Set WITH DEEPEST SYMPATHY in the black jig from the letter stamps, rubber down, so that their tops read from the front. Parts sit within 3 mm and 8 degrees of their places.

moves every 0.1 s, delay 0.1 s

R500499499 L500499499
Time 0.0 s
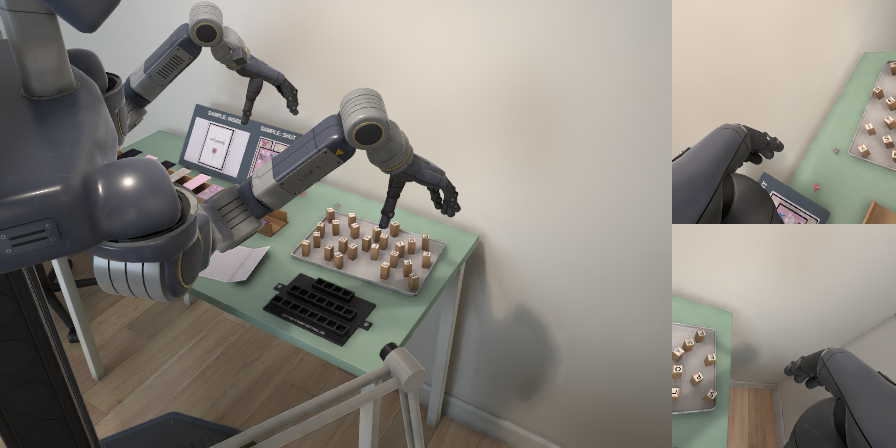C535 R535640460500600500588500548096t515488623i521606624m504606625r487607622l472604602e456638452 L464634549500600500412500452096t515512623i521394624m504394625r487393622l472396602e381631546

R499497499 L500496499
R499490499e500491500 L499490498e501491500
R500482498e500482500 L499482498e500483500
R500476498e501477500 L499476499e501478500
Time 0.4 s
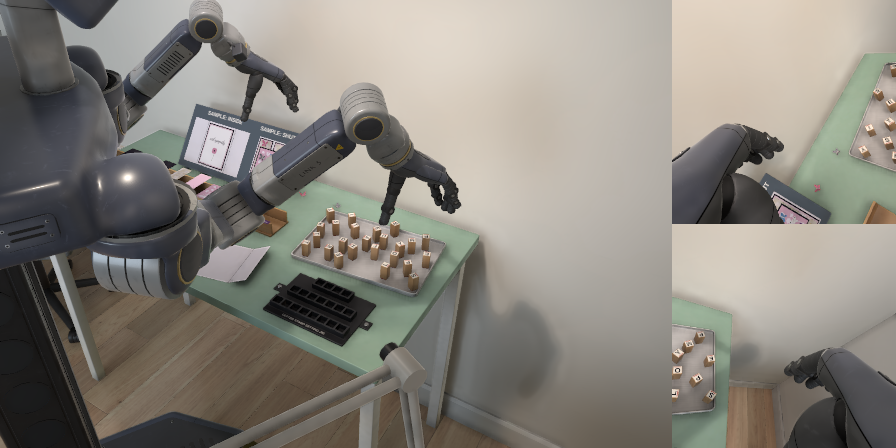C535 R535636460500600500588500548096t515488623i521606624m504606625r487607622l472604602e456636452 L464631549500600500412500452096t515512623i521394624m504394625r487393622l472396602e381630546

R499476498e501477500 L499475499e501477501
R499478499e500479500 L500478499e501478500
R500484499e499483499 L500484499e499483499
R500493499
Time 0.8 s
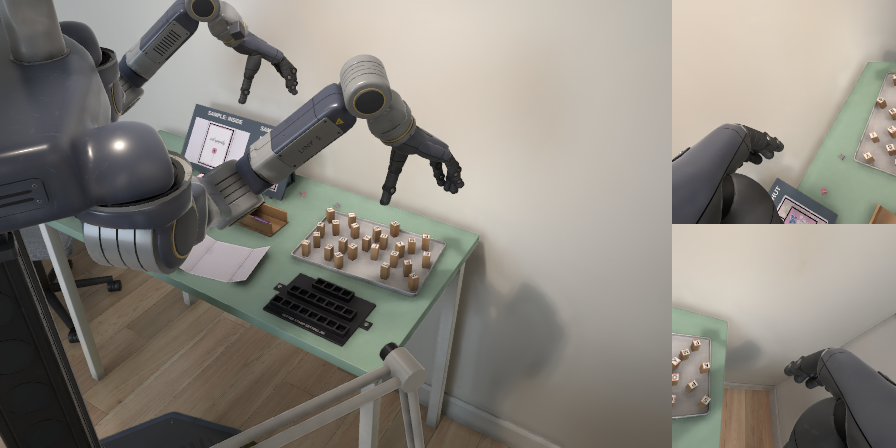C535 R534627460500600500588500548096t515488623i521606624m504606625r487607622l472604602e456626452 L464621549500600500412500452096t515512623i521394624m504394625r487393622l472396602e381620546

hold
hold
hold
hold
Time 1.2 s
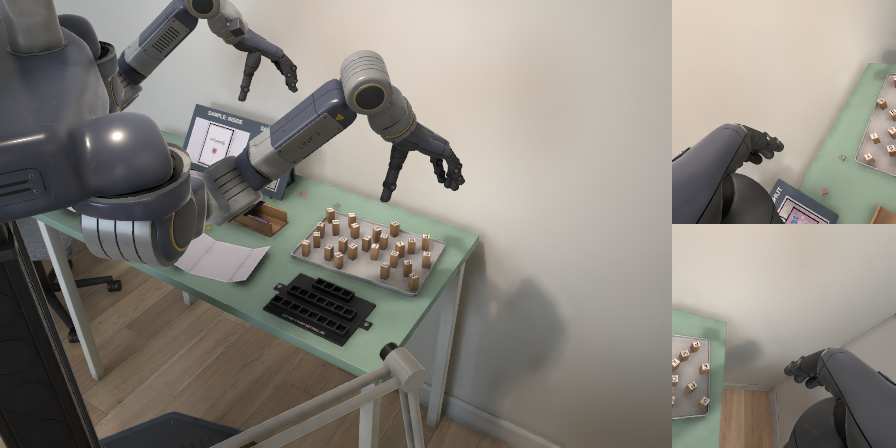C535 R535626460500600500588500548096t515488623i521606624m504606625r487607622l472604602e456624452 L464620549500600500412500452096t515512623i521394624m504394625r487393622l472396602e381618546

hold
B499501506
B497503516
B495505528
B493508539
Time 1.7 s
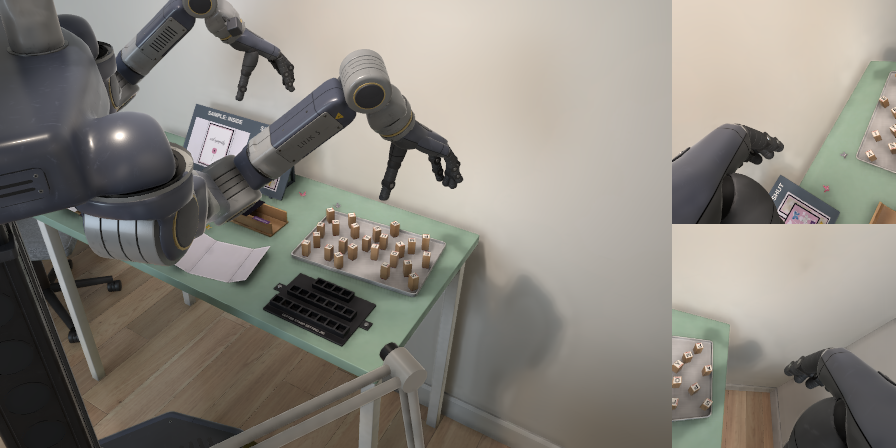C535 R534626463500600500587500550096t515488623i521606624m504606625r487607622l472604602e455624454 L461620550500600500413500450096t515512623i521394624m504394625r487393622l472396602e377618546

B492509549
B490511558
B488512565
B487513571
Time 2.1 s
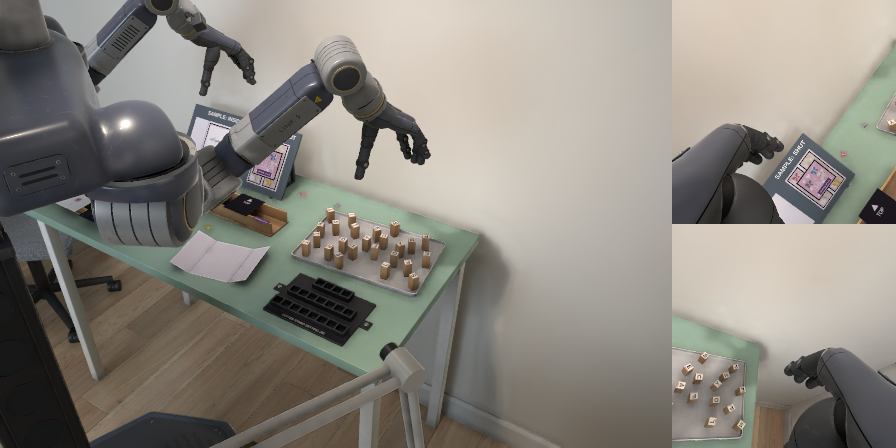C535 R521626483500600500579500562096t515488623i521606624m504606625r487607622l472604602e445624462 L436620558500600500421500438096t515512623i521394624m504394625r487393622l472396602e355618542

B487513575
B486514577
B486514577
B486514576
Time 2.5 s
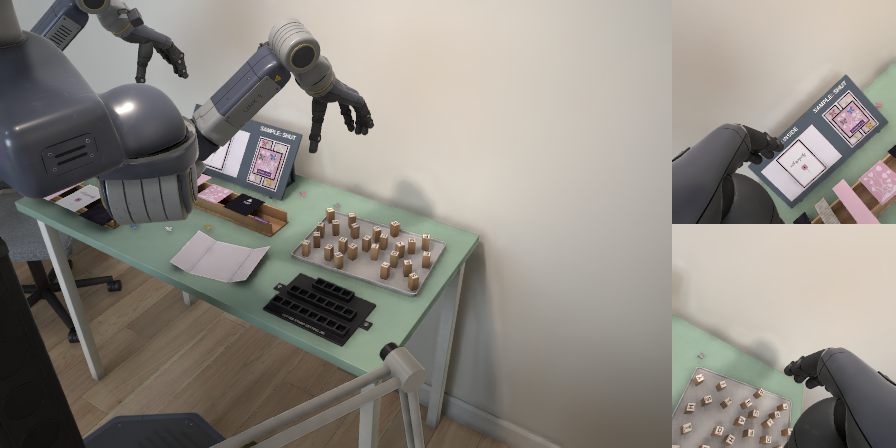C535 R496626509500600500563500578096t515488623i521606624m504606625r487607622l472604602e427624472 L397620564500600500437500422096t515512623i521394624m504394625r487393622l472396602e321618530

B487513574
L501498498 B488512569
B489511562
B491510554
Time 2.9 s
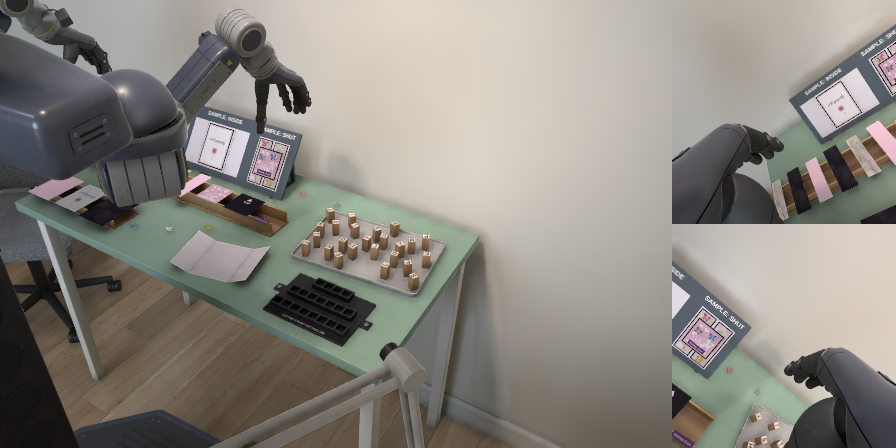C535 R466626529500600500544500590096t515488623i521606624m504606625r487607622l472604602e407624478 L357620561500600500456500410096t515512623i521394624m504394625r487393622l472396602e291618511

B492508545
B494506534
B496505523
B498503512
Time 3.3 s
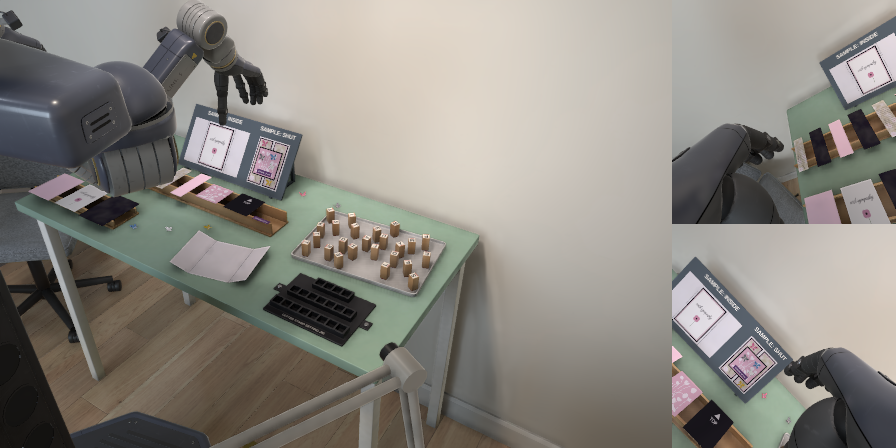C535 R446626538500600500531500595096t515488623i521606624m504606625r487607622l472604602e394624479 L333620554500600500469500405096t515512623i521394624m504394625r487393622l472396602e275618496

hold
hold
hold
hold
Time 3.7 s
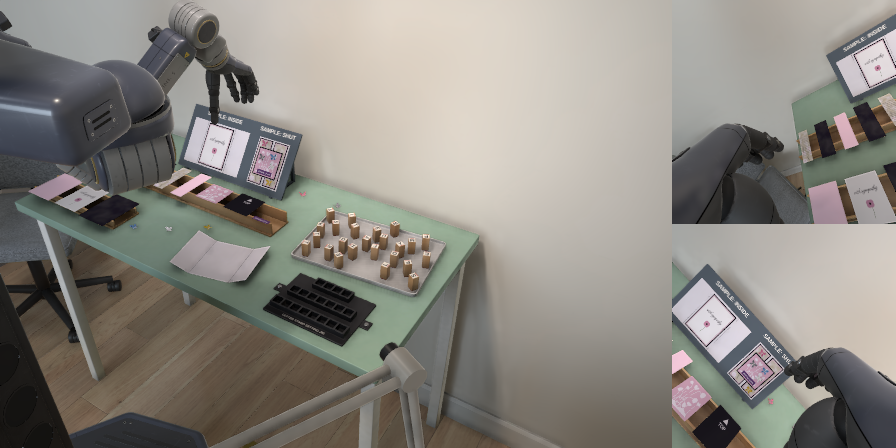C535 R443626540500600500529500596096t515488623i521606624m504606625r487607622l472604602e392624479 L330620553500600500471500404096t515512623i521394624m504394625r487393622l472396602e273618494

hold
hold
Ri499500500m500491500r500498500
Ri497500500m500470494r500475500l501490505
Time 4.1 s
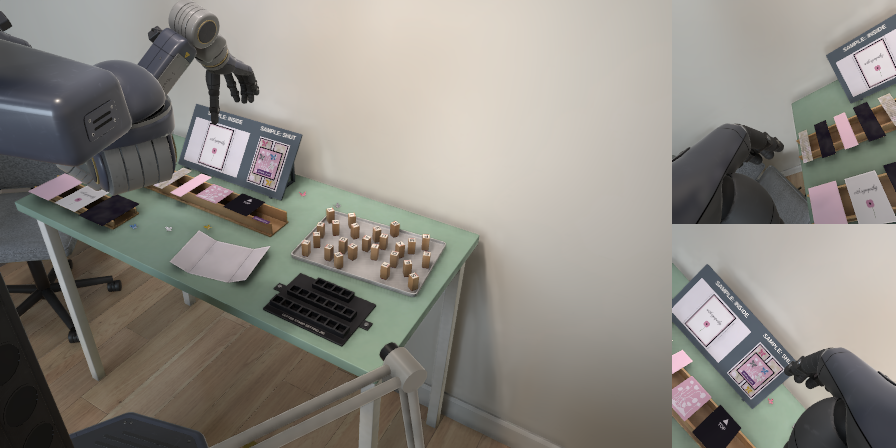C535 R442626540500600500529500596096t515488623i521606624m504606625r487607622l472604602e392624479 L330620553500600500471500404096t515512623i521394624m504394625r487393622l472396602e272618493

Ri495500500m501447474r501445484l504460505
Ri495500500m502449453r502441459l507438483
Rm502470457r502462446l506448457
Rr502487462l503475456
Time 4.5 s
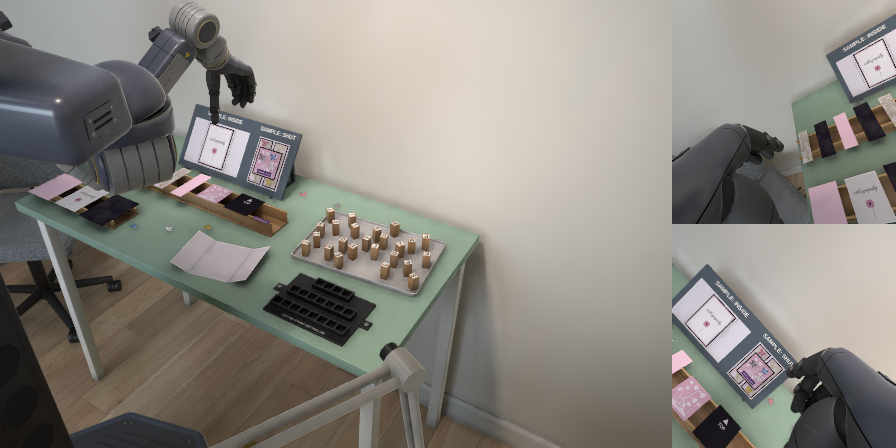C535 R443626540500600500529500596076t515488623i516605624m505553600r488553605l476563606e392624479 L330620553500600500471500404096t515512623i521394624m504394625r487393622l472396602e273618493

Rl500497473
Rr500500496l500500493
Rm500500499l501500498
Rl501500498
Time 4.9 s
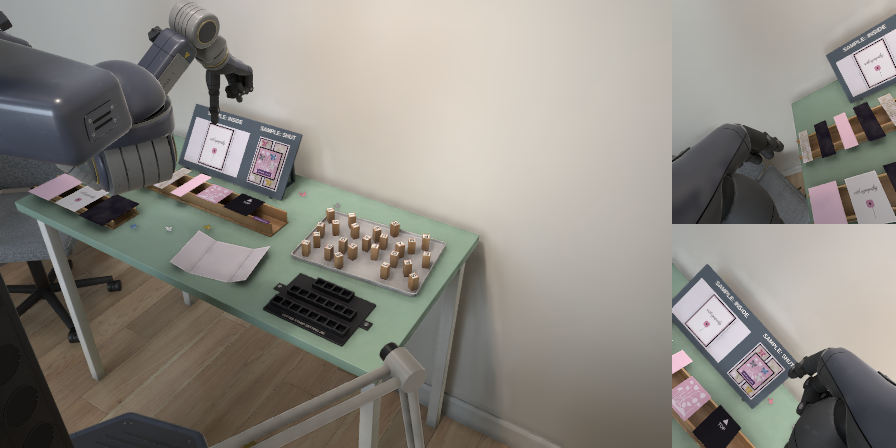C535 R443626540500600500529500596072t515488623i515605624m506544575r490540567l479538562e392624479 L330620553500600500471500404096t515512623i521394624m504394625r487393622l472396602e272618493

R503501498t500507502i500487502l500501498
R509504497500502500500t500512502i500483502l500501498
R518510496500504500500t500511501i500485501
R530517494500506500500t500511500i500489500
R539522492500508500500t500509500i500489500
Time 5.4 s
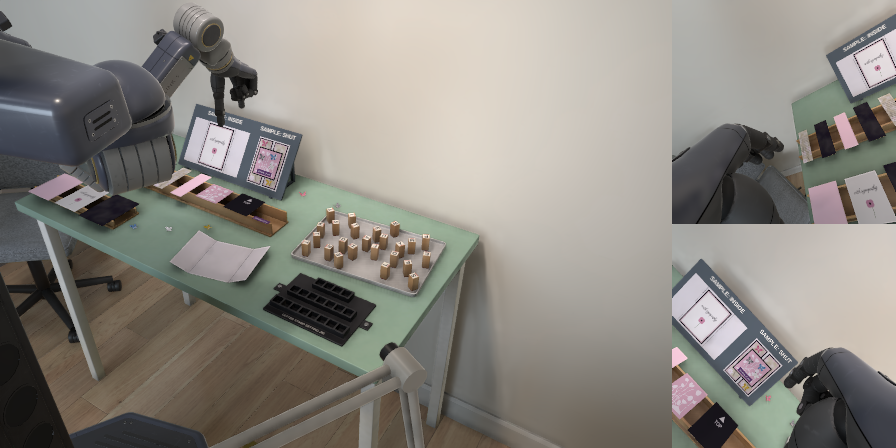C535 R446628539500600500532500595053t515498625i515590626m506544574r490540566l479539560e394626479 L330620553500600500471500404096t515512623i521394624m504394625r487393622l472396602e272618493

R544525491501510500500t500510500i500489500
R546526491501510500500t500510500i500489500e517510503
R546527491500510500500t500509500i500488500e518508504
R545527491500510500500t500509500i500494500e520509503
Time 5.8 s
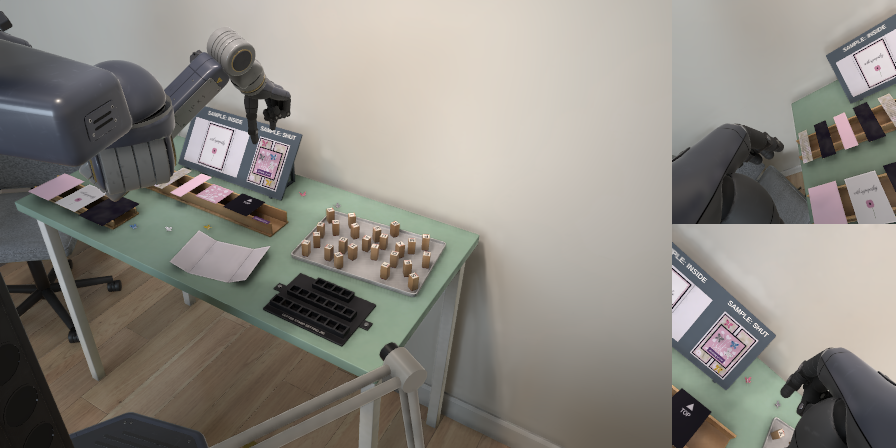C535 R464639536500600500544500590035t515510625i515576626m506544574r490540566l479539560e401631481 L330620553500600500471500404096t515512623i521394624m504394625r487393622l472396602e272618493

R546526491500510500500t500509500i500494500e521509503
R546527491500510499500t500510500e522508503
R546527491501510499500t500502499i500494499e522507502
R546526491501510500500t501512497i502486496m500500498r500500498l500500498
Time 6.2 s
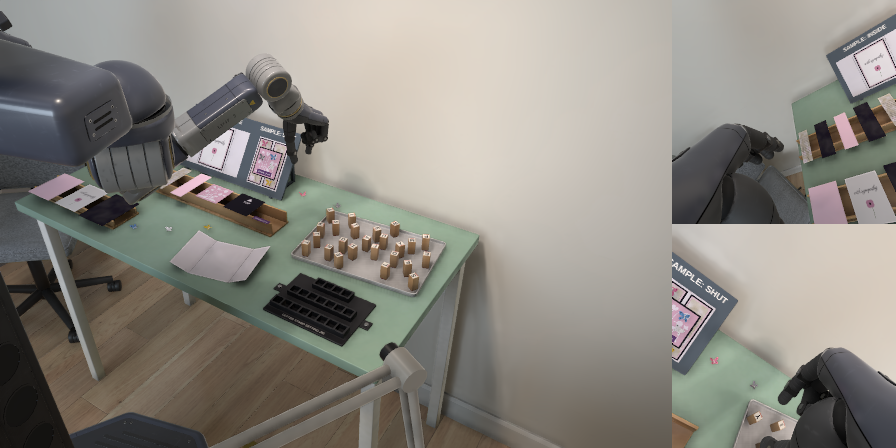C535 R484651533500600499557501582020t515521625i515568626m506544574r490540566l479539560e410634483 L330620553500600500471500404096t515512623i521394624m504394625r487393622l472396602e272618493

R546526491500510500500t500502499i500499499m500499500r500500499l501500500
R546527491500510499500t500510498i500495498m500500499r500500498l500500499
R546527491501510499500t501513497i501492497m500500497r500500497l500500498
R546527491501510499500t501512497m500500497l501500497e527500503
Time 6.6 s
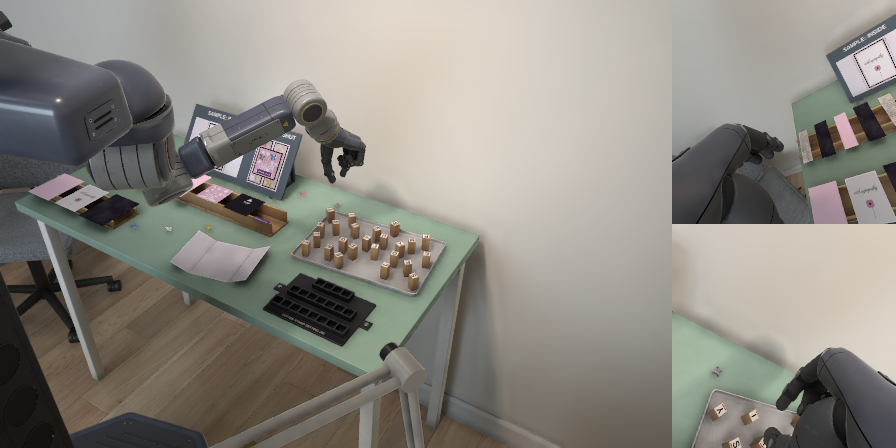C535 R505663530500600499569501573010t516528623i516562624m506543574r490540565l479539559e421636484 L330620553500600500471500404096t515512623i521394624m504394625r487393622l472396602e272618493

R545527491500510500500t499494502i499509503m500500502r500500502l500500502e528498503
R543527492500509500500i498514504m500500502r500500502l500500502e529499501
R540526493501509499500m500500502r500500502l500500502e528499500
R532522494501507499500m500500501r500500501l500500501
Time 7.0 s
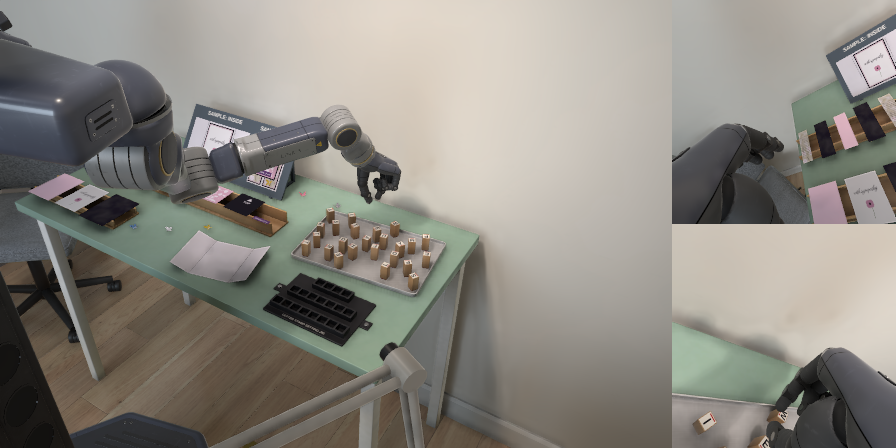C535 R524675527499600499579501562008t515530623i516563625m506543573r490540565l478539559e434636485 L330620553500600500471500404096t515512623i521394624m504394625r487393622l472396602e272618493

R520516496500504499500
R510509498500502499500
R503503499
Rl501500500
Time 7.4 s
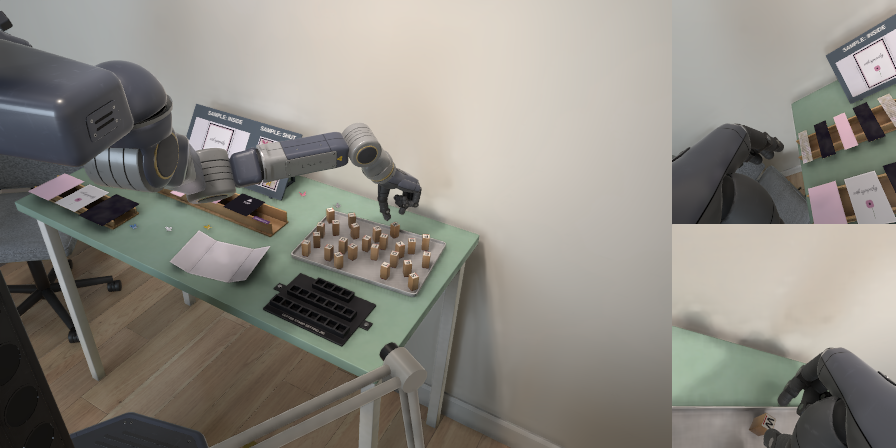C535 R534683526500600500583500556014t515526624i515567625m506543574r490540566l478539560e441636485 L330620553500600500471500404096t515512623i521394624m504394625r487393622l472396602e272618493

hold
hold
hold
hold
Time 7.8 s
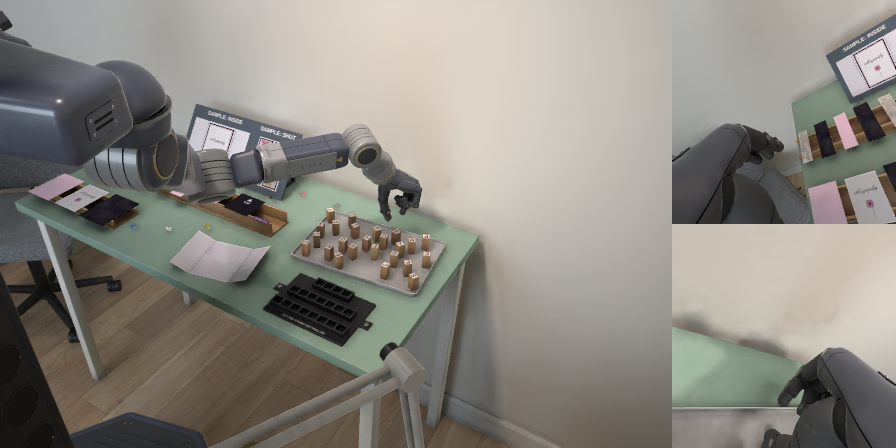C535 R534683526500600500583500556014t515526624i515567625m506543574r490540566l479539560e441636484 L330620553500600500471500404096t515512623i521394624m504394625r487393622l472396602e272618493

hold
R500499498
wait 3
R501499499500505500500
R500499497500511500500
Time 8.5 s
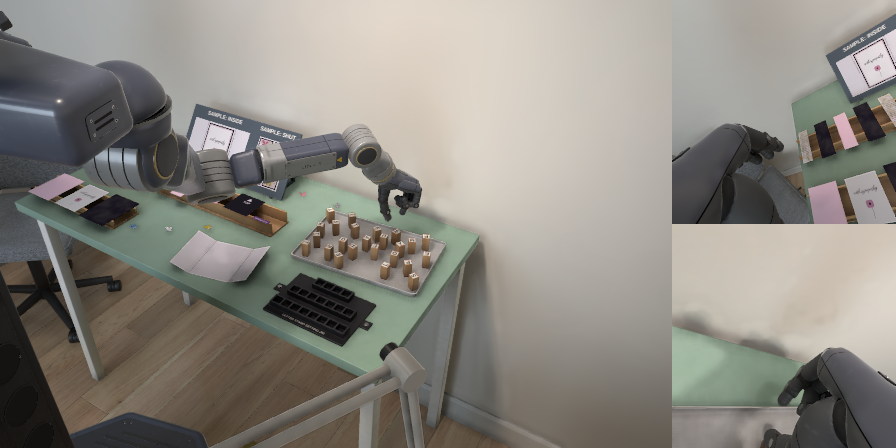C535 R534683526500600500583500556014t515526624i515567625m506543574r490540566l479539560e441637484 L330620553500600500471500404096t515512623i521394624m504394625r487393622l472396602e272618493

R499500496500519500500
R499500493500526500500
R499499493500531500500
R499499493500534500500
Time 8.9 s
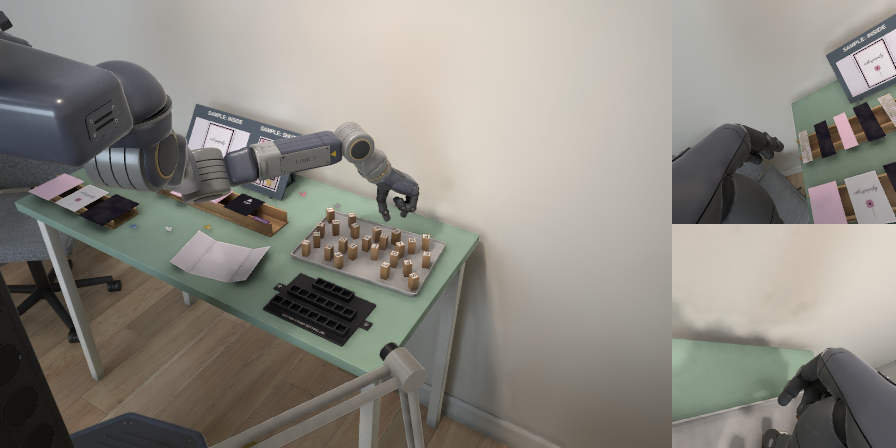C535 R534683524500600500595500532014t515526624i515567625m506543574r490540566l479539560e438636485 L330620553500600500471500404096t515512623i521394624m504394625r487393622l472396602e272618493

R500500492500536500500
R500500491500536500500
R500499492500536500500
R500500492500536500500e521483507
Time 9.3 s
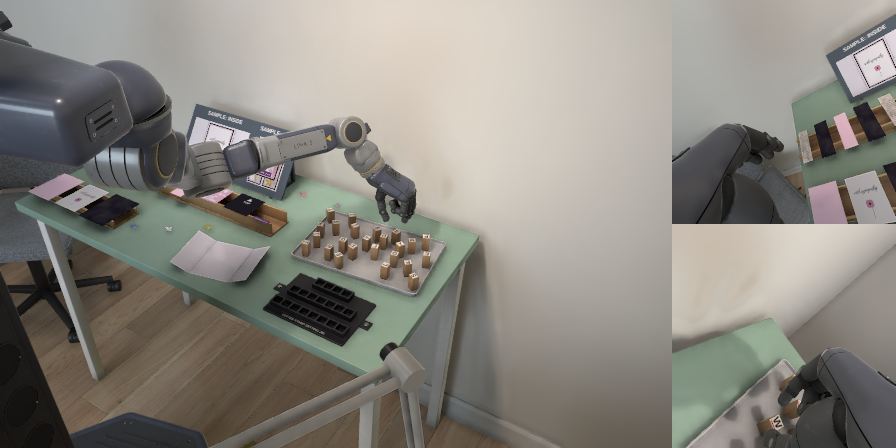C535 R534683521500600500598500480014t515526624i515567625m506543574r490540566l479539560e439634487 L330620553500600500471500404096t515512623i521394624m504394625r487393622l472396602e272618493

R500499492500534500500
R500499493500530500500
R500499494500522500500
R500499496500514500500
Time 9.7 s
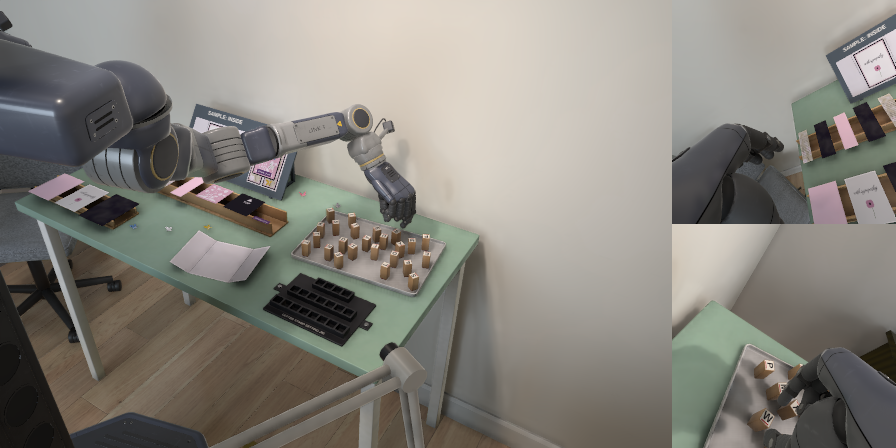C535 R534683518500600500576500436014t515526624i515567625m506543574r490540566l479539560e449627489 L330620553500600500471500404096t515512623i521394624m504394625r487393622l472396602e272618493

R499500498500507500500
hold
hold
hold
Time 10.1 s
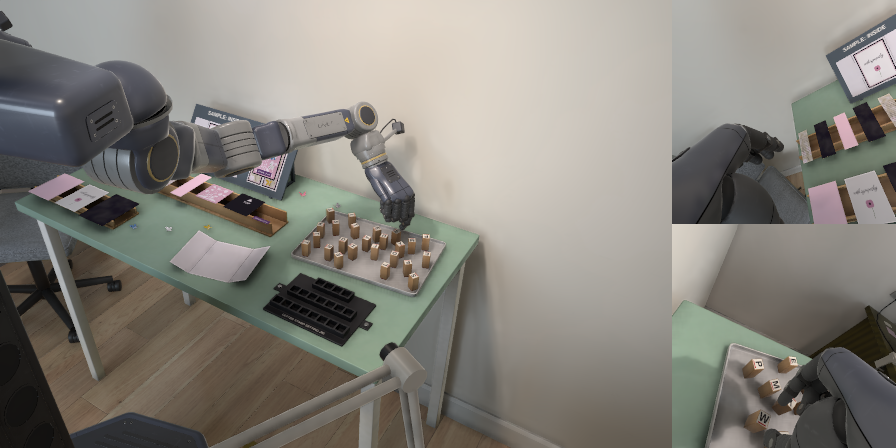C535 R534683517500600499567499426014t515526624i515567625m506543574r490540566l479539560e453625489 L330620553500600500471500404096t515512623i521394624m504394625r487393622l472396602e272618493

R500503499501498500500
R500508500501497500500
R500513500
R500516500
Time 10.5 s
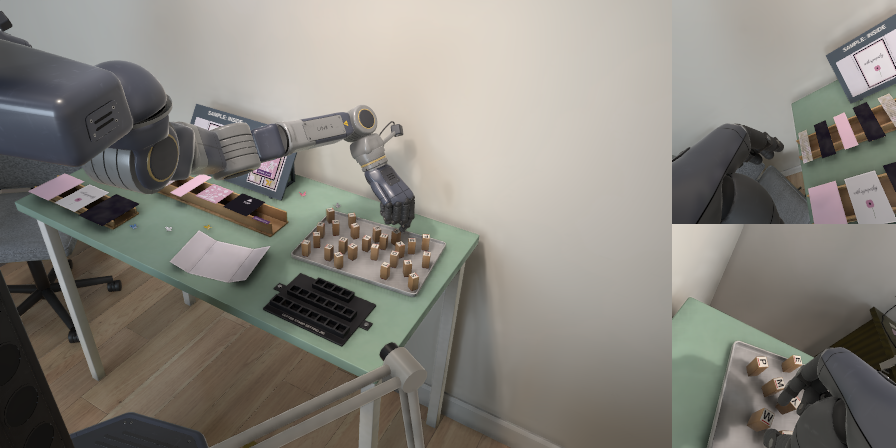C535 R534685518500600500569500428014t515526624i515567625m506543574r490540566l479539560e452626489 L330620553500600500471500404096t515512623i521394624m504394625r487393622l472396602e272618493

R500516499
R500514499
hold
hold
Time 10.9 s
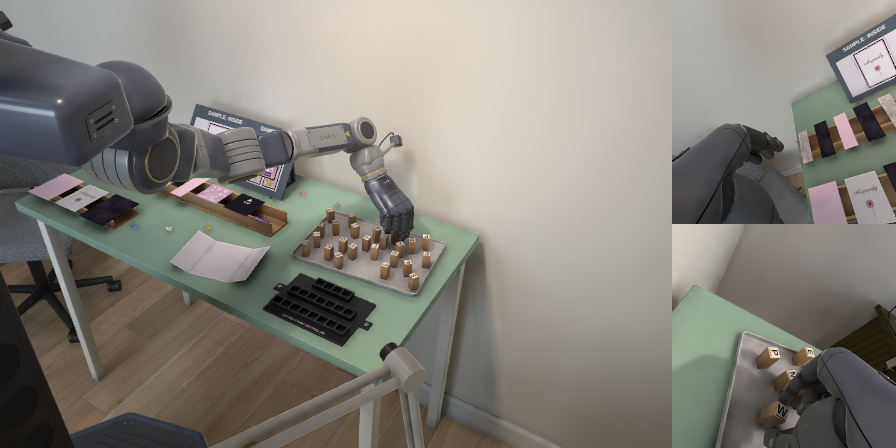C535 R534692518500600500569500428014t515526624i515567625m506543574r490540566l479539560e455627487 L330620553500600500471500404096t515512623i521394624m504394625r487393622l472396602e272618493

R500499499
hold
Rt500504500i500497500
Rt500505500i500496500
Ri500496500
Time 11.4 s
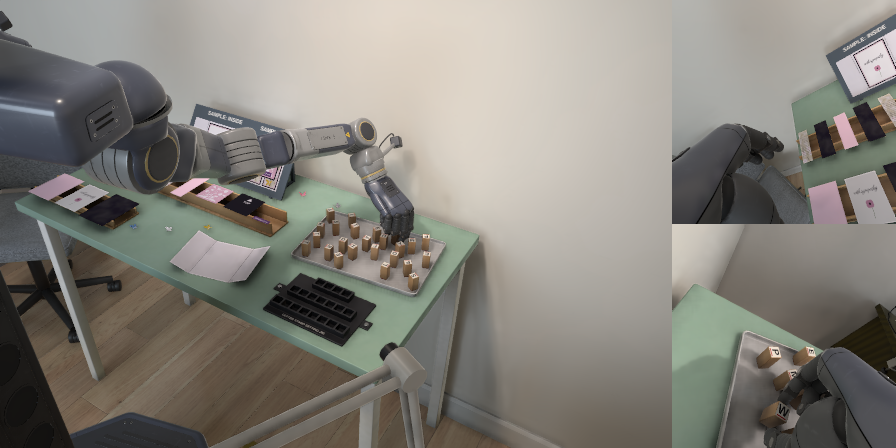C535 R534692518500600500569500428011t515528624i515566625m506543574r490540566l479539560e455627487 L330620553500600500471500404096t515512623i521394624m504394625r487393622l472396602e272618493

Rt500504500i500496500
Rt500504500i500496500
Rt500504500i500496500
Rt500502500
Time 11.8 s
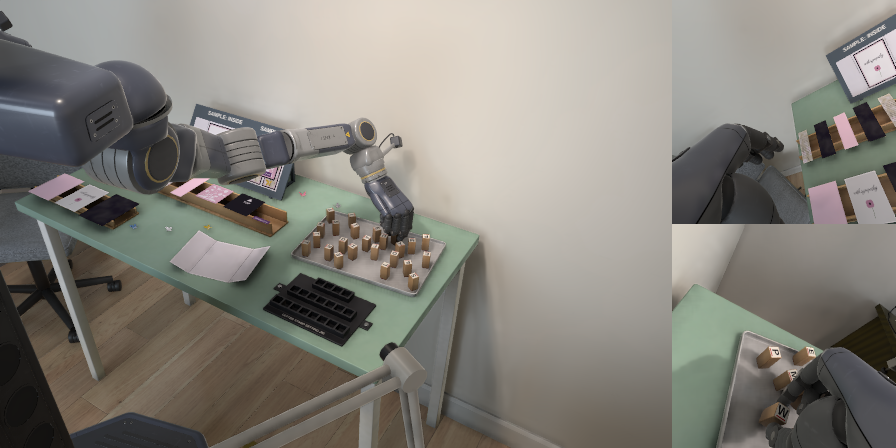C535 R534692518500600500569500428004t515533624i515562626m506543574r490540566l479539560e455627487 L330620553500600500471500404096t515512623i521394624m504394625r487393622l472396602e272618493

Rt501503499i501496499
Rt501507497i501492497m500500497r500501498l500500498
Rt501511496i502489496r500500497
R499498499m500500497l501500497
R499492499m500500497r500500497
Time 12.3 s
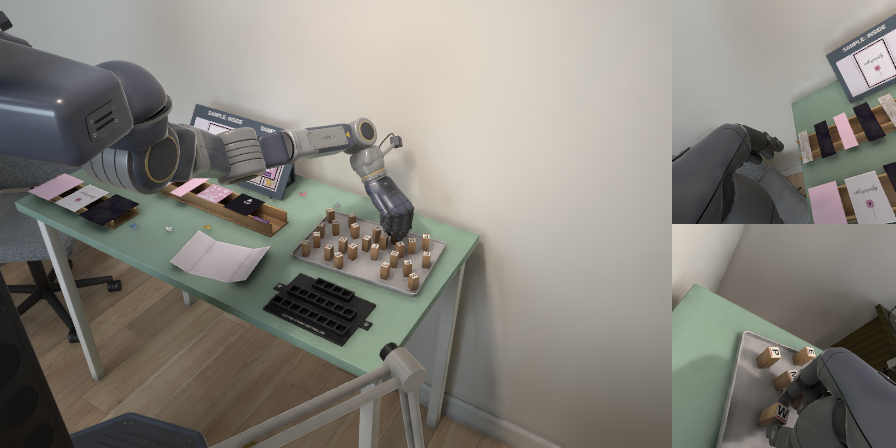C535 R534692518500600500569500428003t515533624i516560625m506544572r490541564l479539558e455627487 L330620553500600500471500404096t515512623i521394624m504394625r487393622l472396602e272618493

R500484498m500500497r500500497l501501497
R498474497500498500500m500500497
R495470495500494500500m500500497r500500497l500500498e479497509
R489478490500487500500m500500497l500500498e466507505
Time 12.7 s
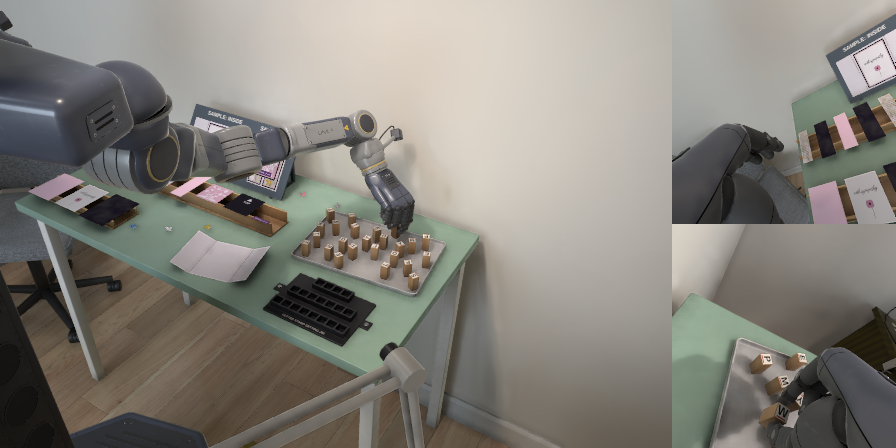C535 R534685518500600500570500429003t515534624i516560625m507544569r490540561l479540555e452627488 L330620553500600500471500404096t515512623i521394624m504394625r487393622l472396602e272618493

R483488484500479500500
R478495479500472500500m500500497r500501498l500501498
R475497475500468500500
R474499473499466500500
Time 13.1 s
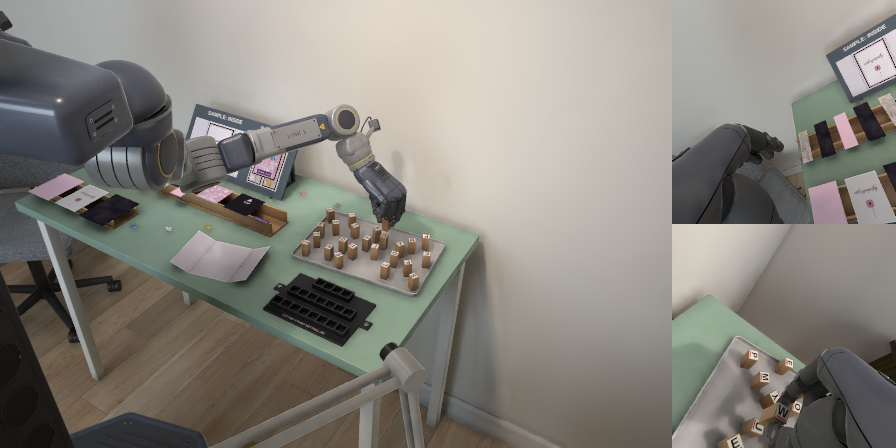C535 R527679512500600501588500452003t515534624i516560625m507544565r490540559l479540553e433634487 L330620553500600500471500404096t515512623i521394624m504394625r487393622l472396602e272618493

R474499472499465500500m500501498r500501498l500501499
R474499472500465500500
R473499473500465500500e479525466
R473500473500465500500r499502499e487526463
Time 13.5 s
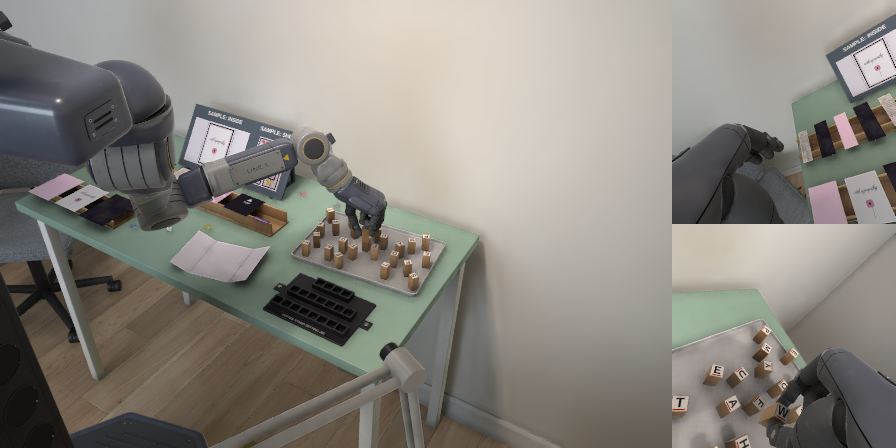C535 R515679500500600500600500502003t515534624i516560625m507545563r490541556l478541551e417647474 L330620553500600500471500404096t515512623i521394624m504394625r487393622l472396602e272618493

R473501474500465501500e495527458
R473503474500464501500e501526453
R473505474500464501500e505523450 L501499499
R474509475500467501500e505518452
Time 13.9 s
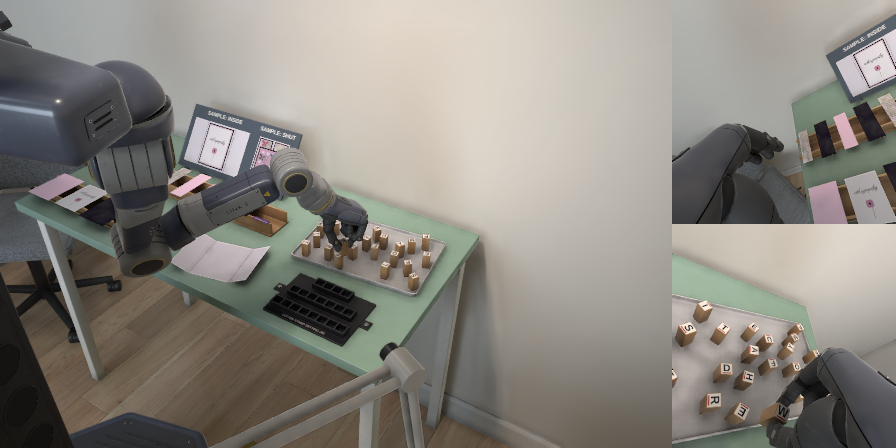C535 R504679489501600500585499552003t515534624i516560625m507545562r490543556l478541551e414658455 L330620553500600500471500404096t515512623i521394624m504394625r487393622l472396602e272618493

R476512478500470501500e502511464
R483514484500479502500e496503484
R491516491500489502500e493498499
R496512496e495498502
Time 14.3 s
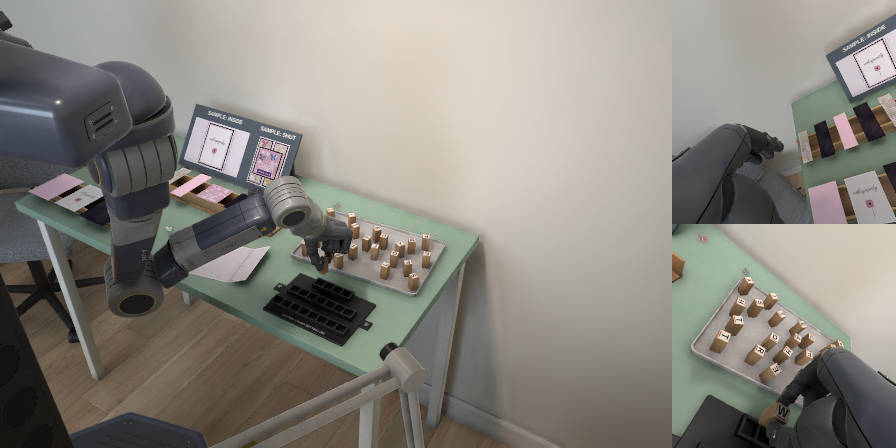C535 R494683480501600500556499583003t515534624i516560625m507545562r490543556l478541551e414663440 L330620553500600500471500404096t515512623i521394624m504394625r487393622l472396602e273618494

R498506499500499501500
hold
hold
R501503499500501500500
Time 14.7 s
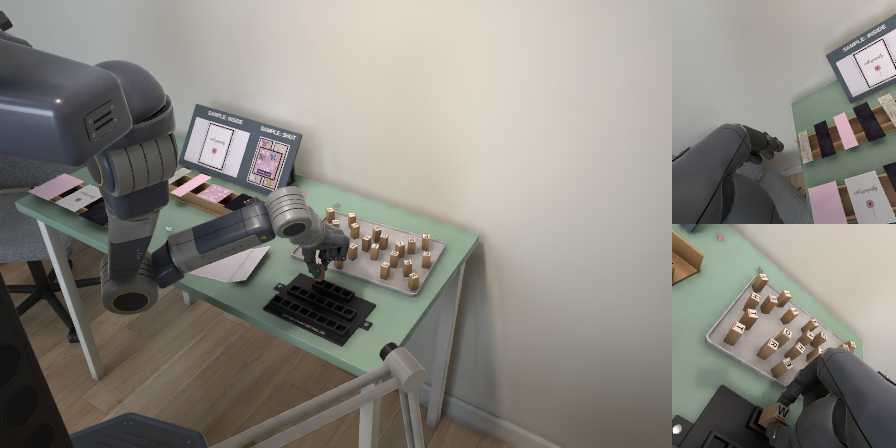C535 R493687479500600500553500585003t515534624i516560625m507545562r490543556l478541551e413663440 L330620553500600500471500404096t515512623i521394624m504394625r487393622l472396602e273618493

R501506500500502500500
R500508500
R500509499
R500508499
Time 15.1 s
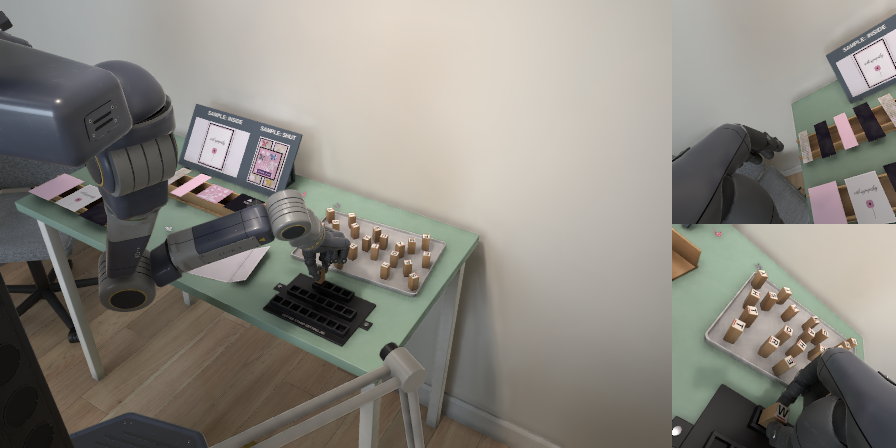C535 R493689479500600500554500584003t515534624i516560625m507545562r490543556l478541551e411662442 L330620553500600500471500404096t515512623i521394624m504394625r487393622l472396602e273618494

R500507499
hold
hold
hold
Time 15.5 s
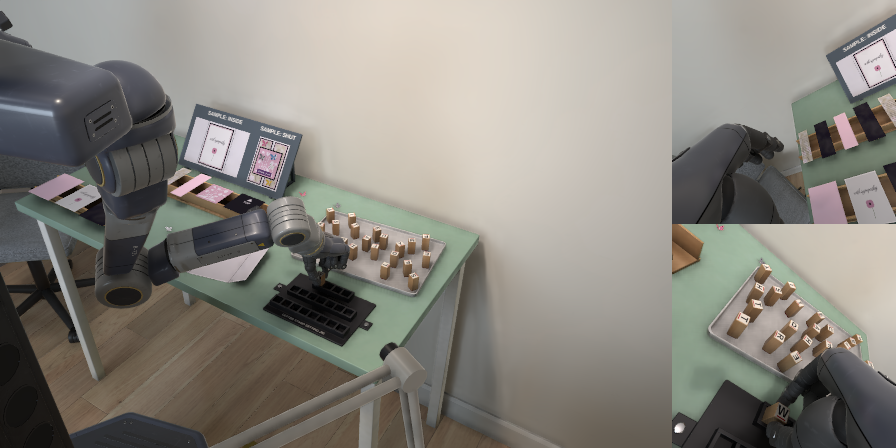C535 R493692479500600500554500584003t515534624i516560625m507545562r490543556l478541551e410661443 L330620553500600500471500404096t515512623i521394624m504394625r487393622l472396602e273618493

Rt501505499i501495499
Rt500501500i500499500
Rt500498500i500501500
Rt500497500i500502500
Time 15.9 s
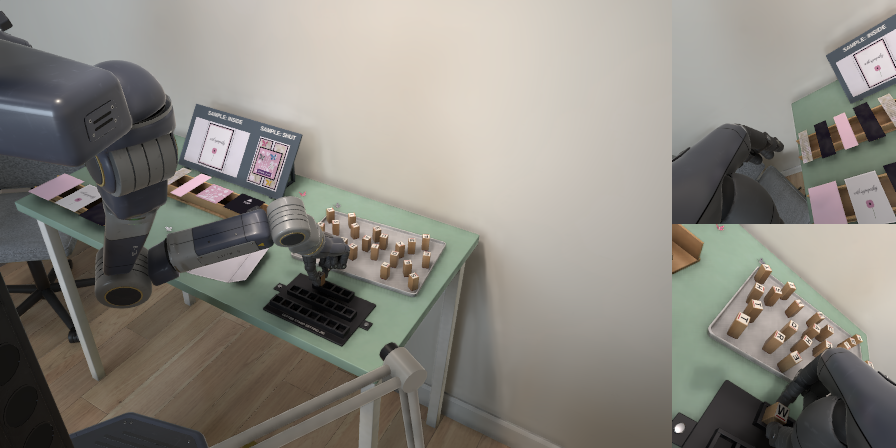C535 R493692479500600500554500584005t515533624i516561625m507545562r490543556l478541551e410661443 L330620553500600500471500404096t515512623i521394624m504394625r487393622l472396602e273618493

Rt500496500i500504500
hold
Rt500497500i499503500m500499504r500499502l500499502
Rt500497500i499502500m500498507r500498506l500499503
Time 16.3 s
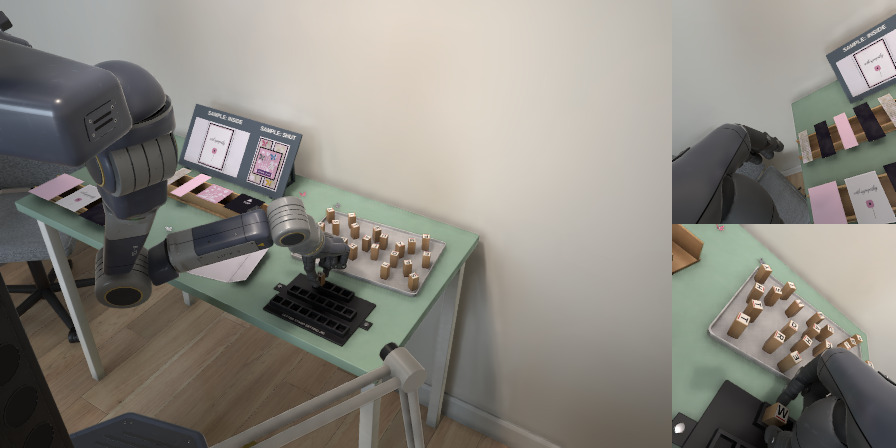C535 R493692479500600500554500584011t515529624i516565625m507545562r490543556l478541551e410661443 L330620553500600500471500404096t515512623i521394624m504394625r487393622l472396602e273618494

Ri499502500m500498508r500499504l501497504
Rm500500503r501497504l501499505
R501496499m500500502r500498504
R501491499m500500502l500500503
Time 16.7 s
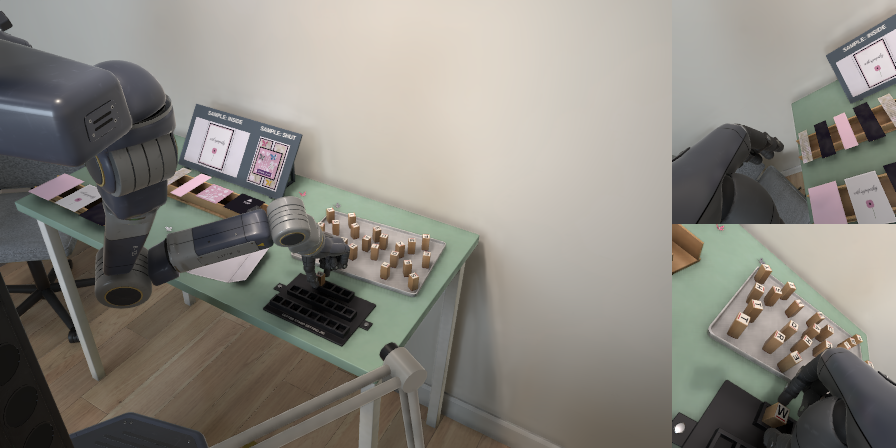C535 R493691479500600500554500584013t515527624i515567625m507543570r490540561l479539556e410661443 L330620553500600500471500404096t515512623i521394624m504394625r487393622l472396602e273618494

R501484500m500499503r500500502
R501477502500501500500m499500502r500500502l500500502
R503477508500504500500m499501502
R507484518500509500500r500501501
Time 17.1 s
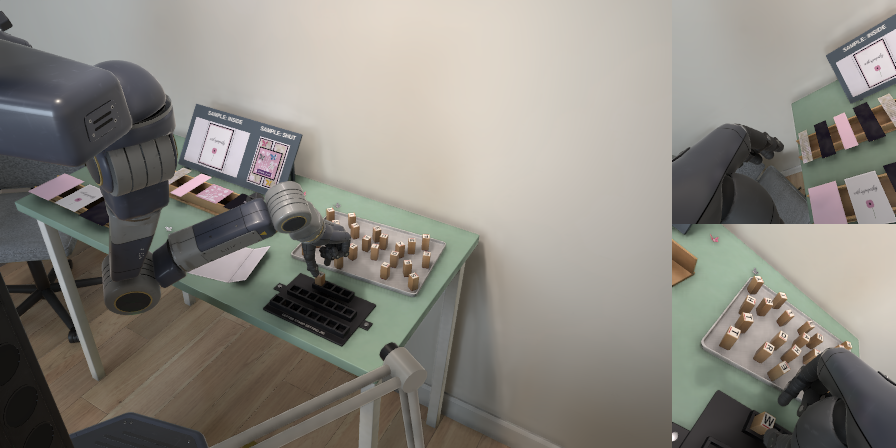C535 R494684480500600500555500583013t515527624i515567626m506542572r490539565l478539559e413663440 L330620553500600500471500404096t515512623i521394624m504394625r487393622l472396602e273618493

R510492530500513501500r500501501
R512498538501516500500m500501501
R514499542501517499500
R513499544500517499500
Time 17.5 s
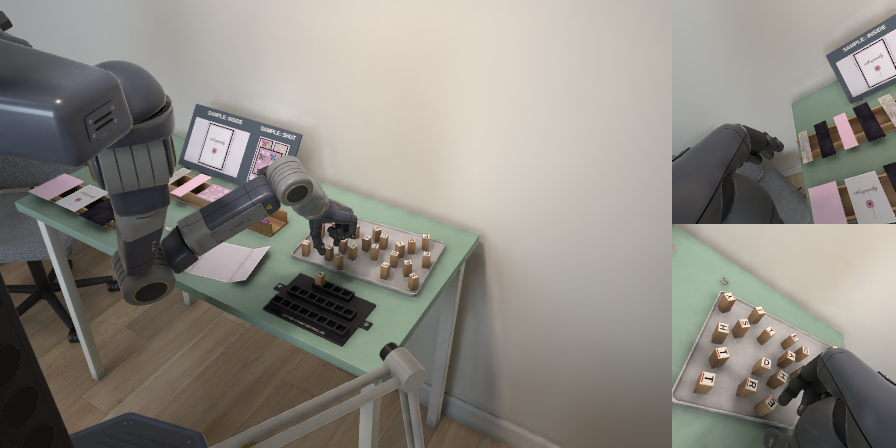C535 R498681494500600500571500570014t515527624i515567626m506543573r490540566l478539560e417662446 L330620553500600500471500404096t515512623i521394624m504394625r487393622l472396602e273618494

R513499544500517500500m500500501
R513499543500518500500e497475542
R514500543500518499500e499474539
R513501544501517499500e504475534
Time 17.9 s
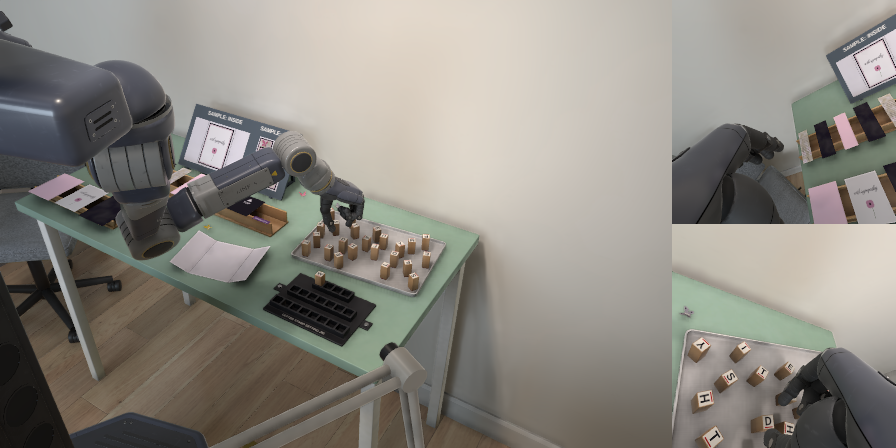C535 R504680513499600499587501548014t515527624i515567626m506543574r490540566l478539560e416653465 L330620553500600500471500404096t515512623i521394624m504394625r487393622l472396602e273618493

R512503542501517499500e509476529
R511505538500516499500
R509507530500512499500
R505508518501507500500
